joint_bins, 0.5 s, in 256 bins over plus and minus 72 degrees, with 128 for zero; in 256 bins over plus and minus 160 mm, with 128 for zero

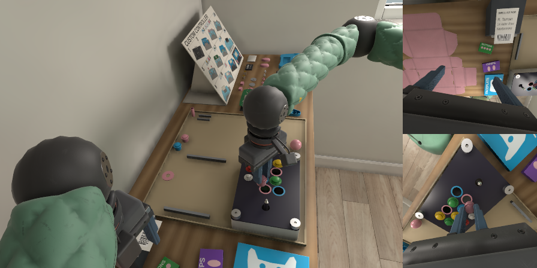R joints 88 28 -85 111 -91 94 -78, 676 29 909, 0 0 -100, 33 94 0, 19. L joints 107 62 -94 105 100 -99 43, 741 393 1044, 0 0 -100, 0 -100 0, 110. Torso joints 545. Base. Camera 514 460 1447, 46 -61 -65, -84 -52 -11

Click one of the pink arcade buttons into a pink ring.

127 129 127 130 127 127 130 1 128 128 128 128 128 128 128 255 128 128 128 128
